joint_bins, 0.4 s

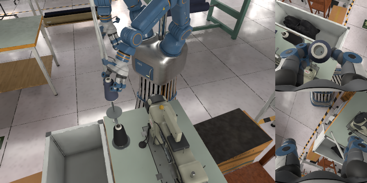R joints -24 29 10 87 -22 76 -50, 447 -2 1236, 0 0 -100, 0 100 0, 115, tips 0 -72 116, 15 70 117, -15 70 117. L joints -8 28 -13 87 -18 25 93, 648 244 1203, 63 -1 -78, -4 -100 -1, 36, tips 0 30 115, 15 -28 117, -16 -29 117. Torso joints 276. Camera 971 742 1722, -50 -51 -70, -70 72 -3

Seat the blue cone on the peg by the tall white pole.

128 128 128 128 128 128 128 255 128 128 128 128 128 128 128 128 128 133 145 122 145 128 92 129 47 128 128 128 128 128 128 129 128 129 128
